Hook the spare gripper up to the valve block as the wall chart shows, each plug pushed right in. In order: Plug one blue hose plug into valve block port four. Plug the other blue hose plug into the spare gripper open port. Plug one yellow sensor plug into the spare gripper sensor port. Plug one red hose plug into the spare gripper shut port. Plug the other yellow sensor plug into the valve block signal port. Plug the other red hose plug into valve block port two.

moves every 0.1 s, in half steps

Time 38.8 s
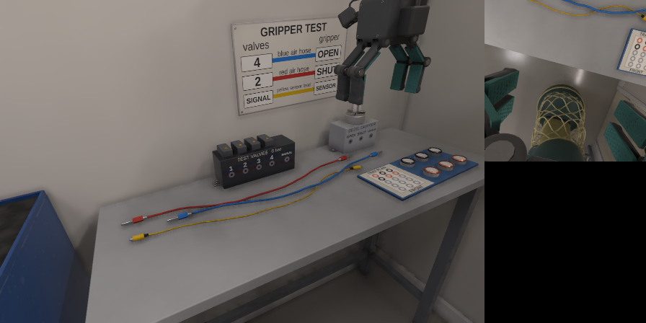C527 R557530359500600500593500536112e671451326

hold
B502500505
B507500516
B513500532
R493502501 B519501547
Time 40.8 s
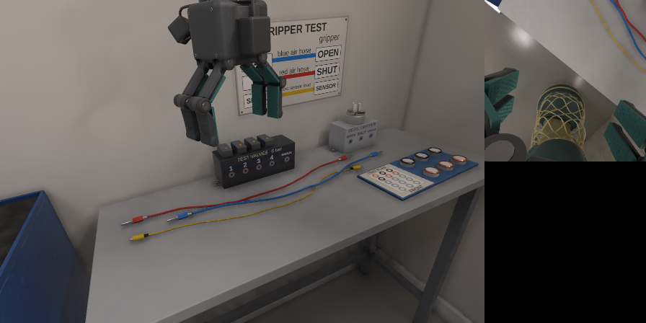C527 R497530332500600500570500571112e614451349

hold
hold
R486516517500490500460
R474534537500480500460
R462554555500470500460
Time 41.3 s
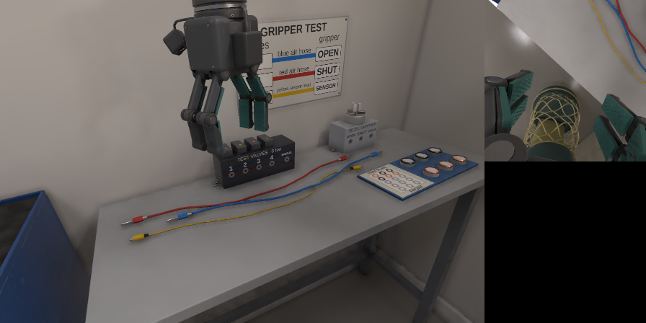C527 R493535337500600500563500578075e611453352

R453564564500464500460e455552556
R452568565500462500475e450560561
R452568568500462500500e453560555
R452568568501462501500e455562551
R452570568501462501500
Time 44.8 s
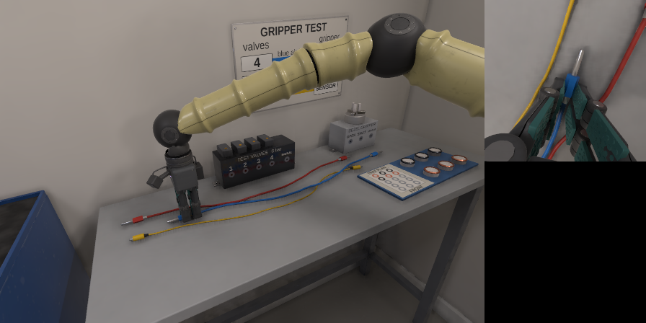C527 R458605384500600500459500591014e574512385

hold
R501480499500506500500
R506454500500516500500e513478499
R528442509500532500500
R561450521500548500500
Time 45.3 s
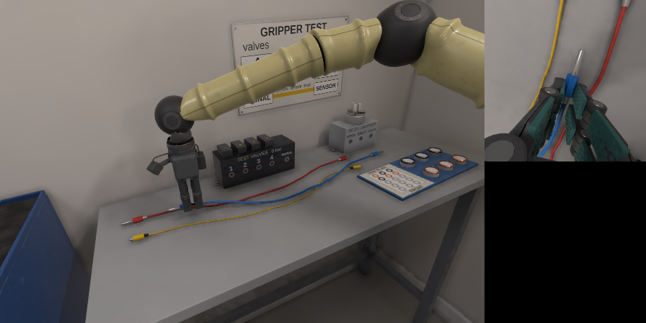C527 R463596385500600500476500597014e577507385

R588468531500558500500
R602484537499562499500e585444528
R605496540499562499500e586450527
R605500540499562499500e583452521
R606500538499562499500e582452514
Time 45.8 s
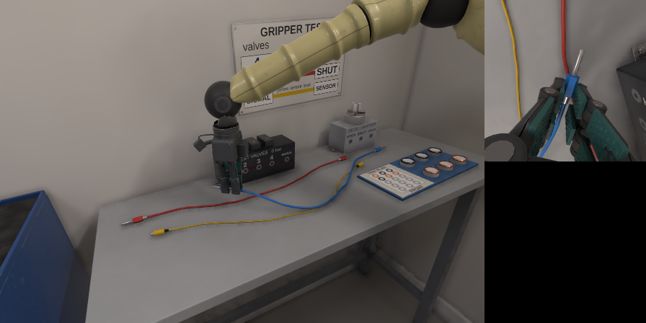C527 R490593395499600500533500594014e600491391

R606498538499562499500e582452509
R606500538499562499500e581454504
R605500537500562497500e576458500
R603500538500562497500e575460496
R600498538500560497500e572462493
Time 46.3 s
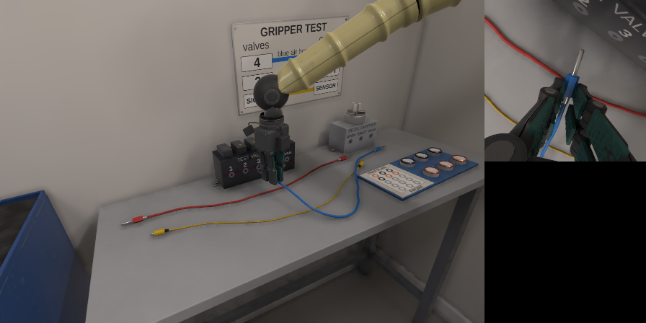C527 R519593406499600500580500560014e622479392

R581500538499550499500
R552506538499538499500
R525506528500522497500
R507502513501508499500
hold
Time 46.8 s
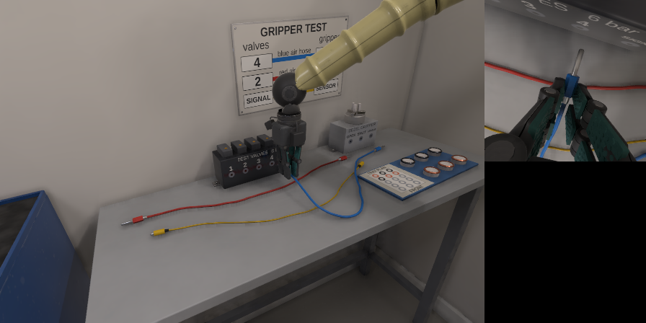C527 R529594413500600500592500539014e631475391

hold
hold
R486504506
R475506511
R477506514
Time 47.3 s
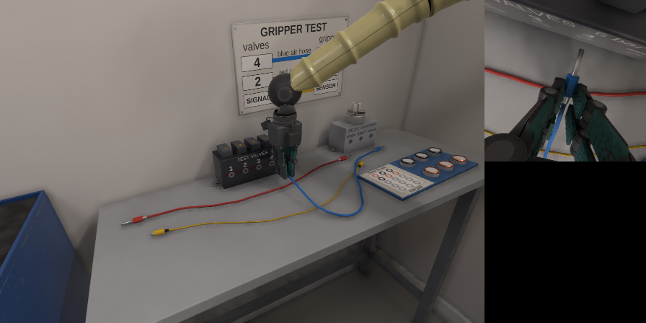C527 R525595414500600500592500540014e628477391

R489504517
R496498516e499510510
R494498517e499510510
R490500518e496510507
R489500523
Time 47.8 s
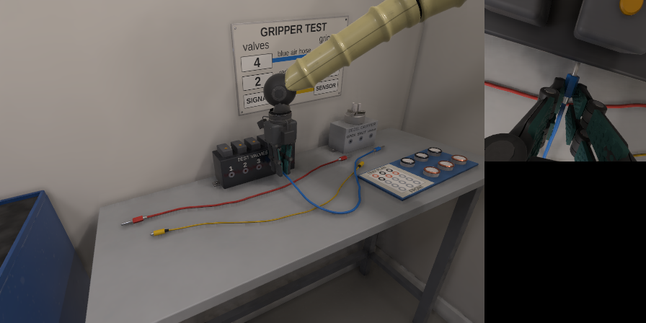C527 R523595419500600500592500539014e626479393

R490498521
R489500525501500501500
R490500521
R489500523
R490500521
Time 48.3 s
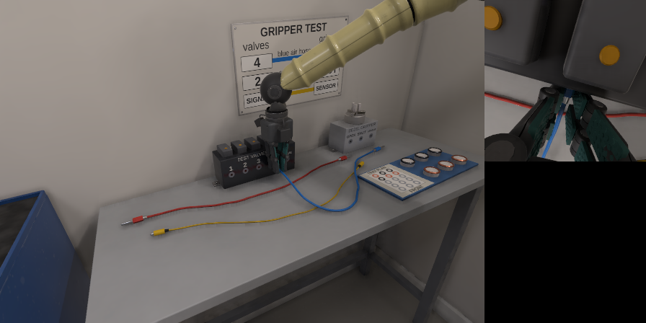C527 R522595423500600499592500539014e624482395

R491500517
hold
hold
R497500506
R500500497
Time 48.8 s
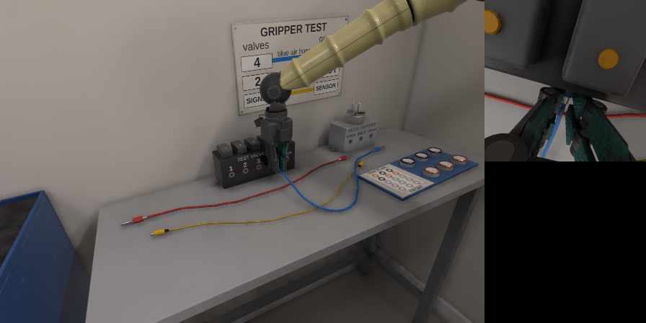C527 R522595423500600499592500539014e624482395

R501500496
hold
hold
R500498497500500500531
hold
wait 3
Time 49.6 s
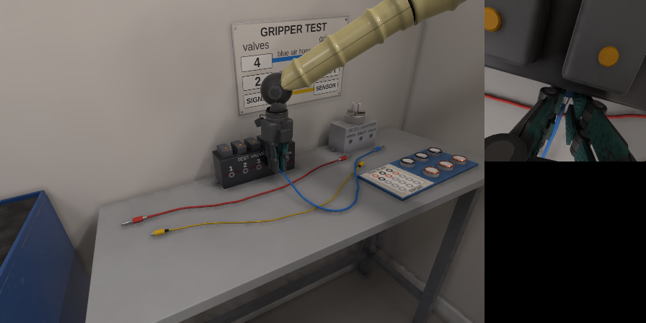C527 R522595423500600500592500539015e624481394

hold
hold
hold
R503486494
R509462489500502500500e518484493
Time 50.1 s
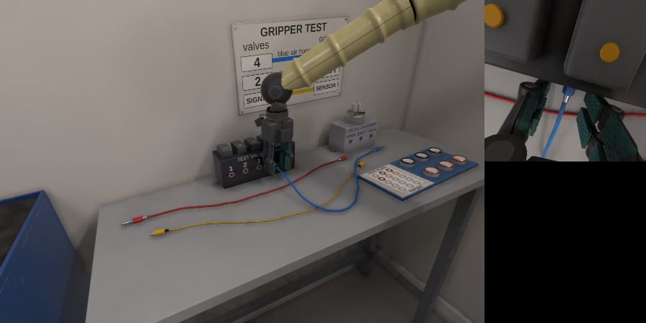C527 R522594423500600500592500539045e625480394

R528452494500512500500e535474490
R558460510500530500500e552468487
R582478526500544500500e562468486
R595492536499550499500e565472489
R596498540499552499500e562476489
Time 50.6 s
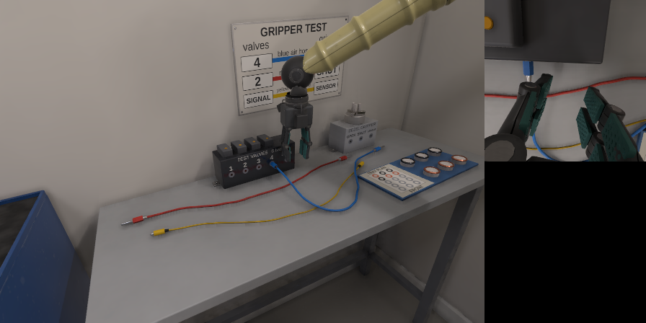C527 R538586427500600500599500511045e639472390

R596500540499554499500e559476486
R596500540501552499500e558480485
R596500540501548499500
R598500541499546499500
R598500541499546499500e551484486
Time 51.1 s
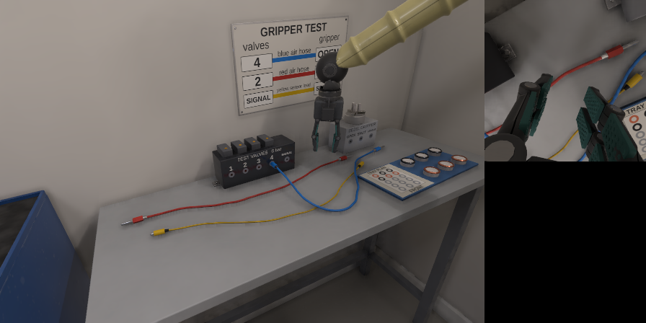C527 R565586437499600500593500464045e656467387

R596502540501542499500e551486486
R596502540501540499500e550490487
R596500540500538497500e548492489
R596500540500534497500e547494487
R596500540501532499500e545496489
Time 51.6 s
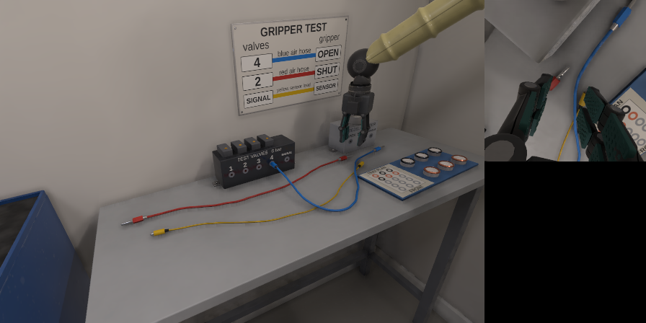C527 R591587448500600500574500432045e670465384

R596500540501532499500e544498487
R592506538500530500500e538500493
R583522535499528499500e528506500
R565534528500522497500e516510507
R537544517500512497500e501512513
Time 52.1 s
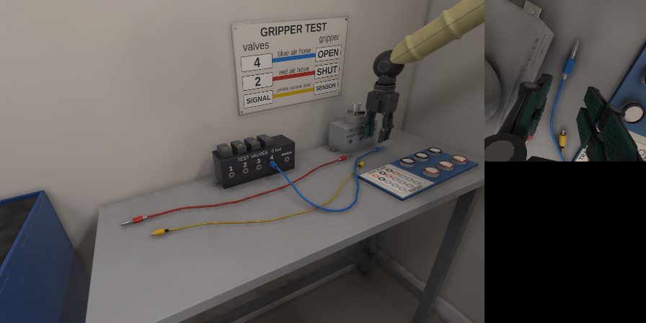C527 R614591458499600499553500415045e681466383

R514534506501504499500e493508513
Re494502506
R499500499
hold
R499500499
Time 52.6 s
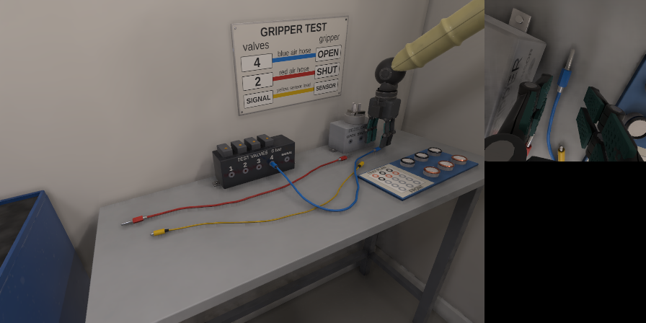C527 R617596459500600500552500414045e680468385

hold
hold
R497498497
R497498497
hold
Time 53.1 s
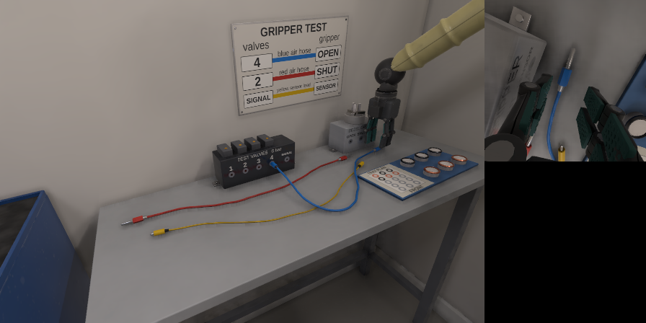C527 R616596459500600500552500414045e680467384

hold
R500518497500502500494
R500538497500504500500
R501540499
R500530500e496512513
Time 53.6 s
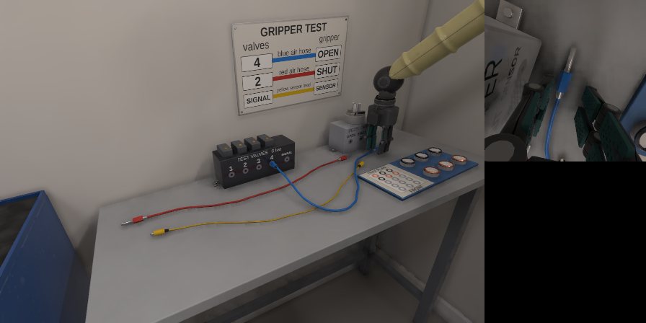C527 R616602459500600500550500413039e677469387

R501516499e500510508
R500510497e500506506
R499504499
hold
hold
R499502499500500500490
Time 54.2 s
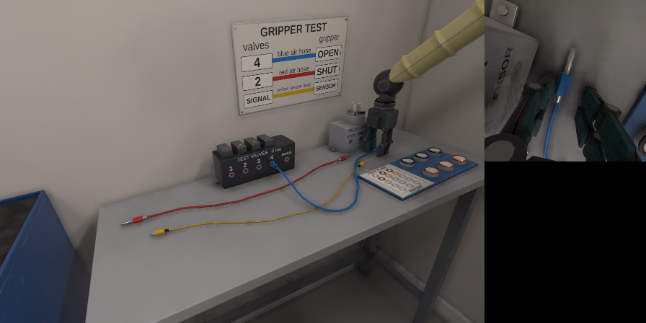C527 R616604458500600500550500413039e677470388

R499502499500500500490
R500502500500500500464
R500502500
hold
hold
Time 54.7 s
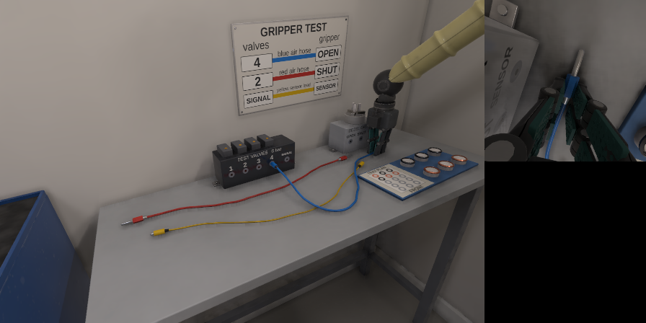C527 R616604458500600500550500413014e677470388

R499486499500492500500
R499460499500478500500
R500432500500466500500e547494482
R500414497500458500500e557494477
R499412496500450500500e555496479
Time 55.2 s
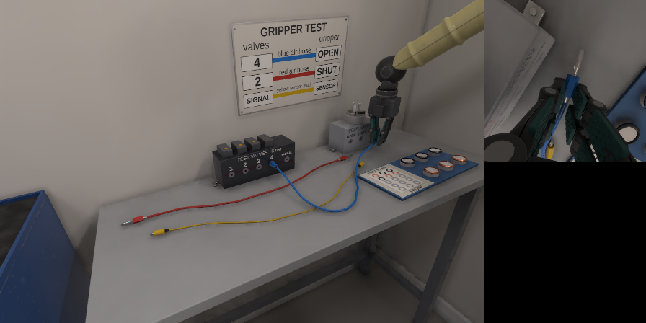C527 R616592458500600500569500427013e685469384

R494414492500444500500e550500482
R487432482499440499500e544506487
R476458465499436499500e535510496
R470482453500434500500e528514503
R466496449500434500500e527516507
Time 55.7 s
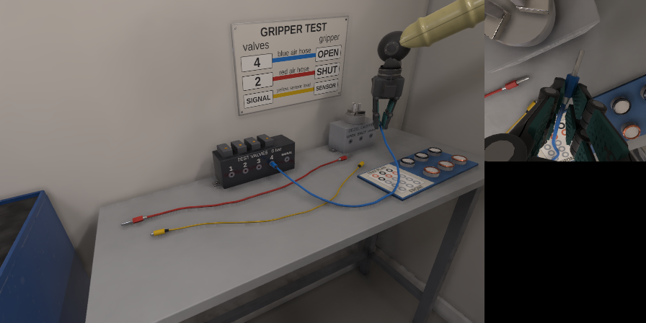C527 R612577452500600500597500477014e697470381

R466508449500434500500e521522516
R468522456500434500500e514528523
R475540472500444500500e507534530
R484558493499460501500e500536534
R493562504499474501500e494534534
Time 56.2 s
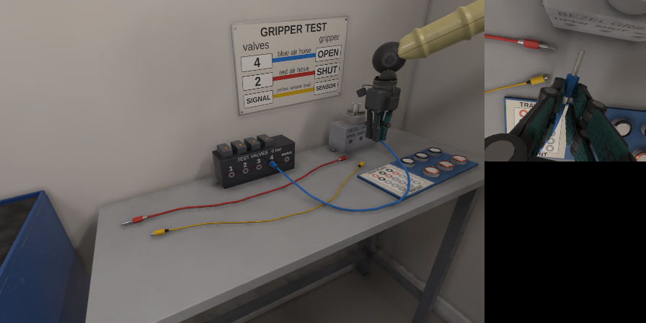C527 R605585443500600500595500530014e699477388

R496556507500482500500e494530531
R497538506500488500500e496522521
R497518500
R499502499
hold
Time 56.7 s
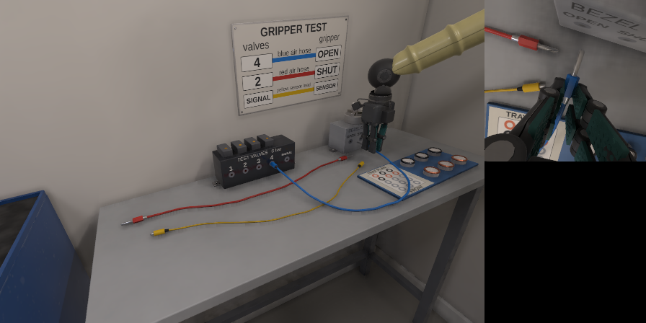C527 R604594444500600500592500539014e698482392

hold
hold
R487502507
R476504516
R477504517
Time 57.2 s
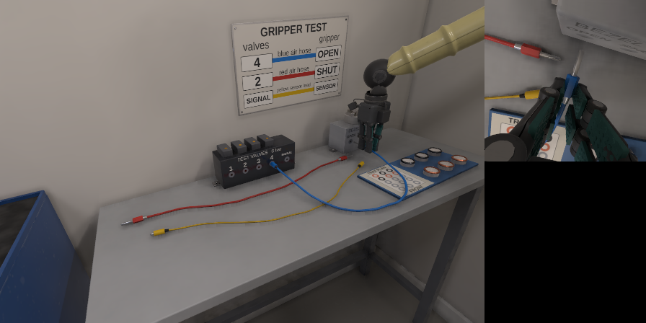C527 R601595446500600500592500539014e695482393

R487500516
R494498514
R493498516
R490498518e493508510
R489498523e493508510
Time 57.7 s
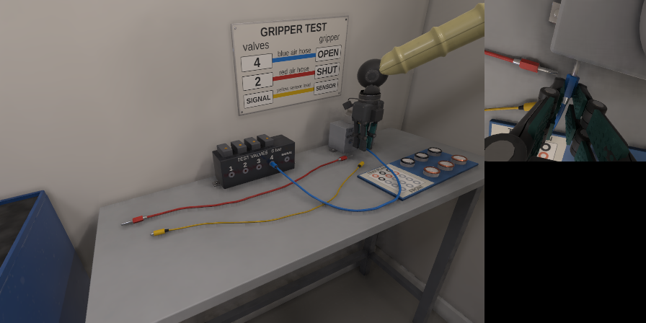C527 R599595451500600499592500539014e692483396

R489498523e490508510
R490498524
R489500523
R489498523
R489498523
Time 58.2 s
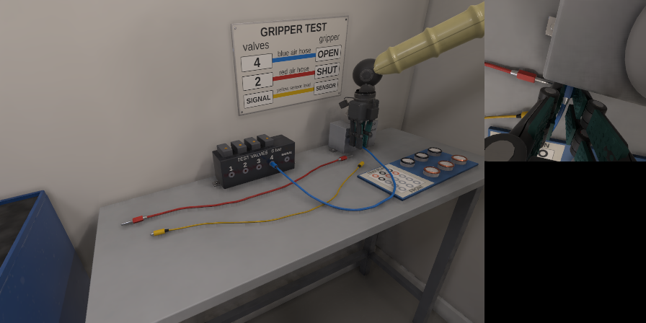C527 R597595455501600498592500539013e689485398

R490498518
R493498513
hold
hold
R497498503
R500498497
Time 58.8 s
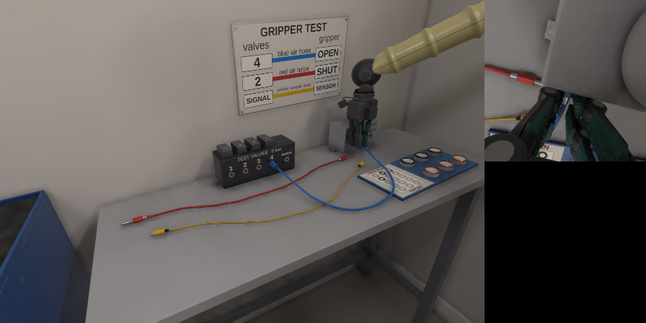C527 R597595456501600499592500539013e688485398

R500498494
hold
hold
R499496496500498500531
hold
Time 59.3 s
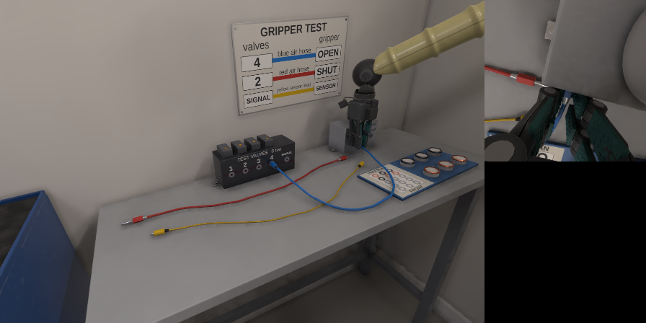C527 R597595455500600500592500539020e689484398

hold
hold
R501486493500502500500
R503462483500504500500e517486483
R499452467500518500500e513472473
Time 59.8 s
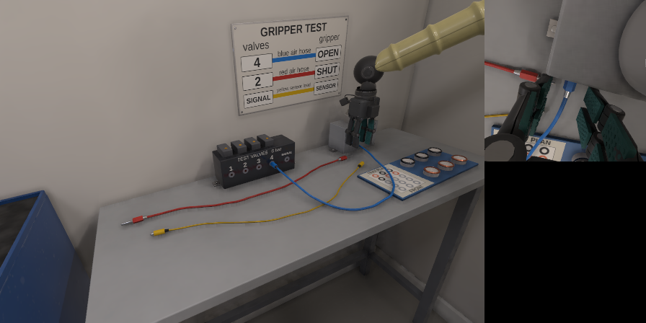C527 R597591454500600500593500538045e690483396

R492462452500542500500e493456465
R483480446500560500500e475446460
R480494446500564500500e462446462
R482500448500564500500e456450462
R480502449499566499500e452452460
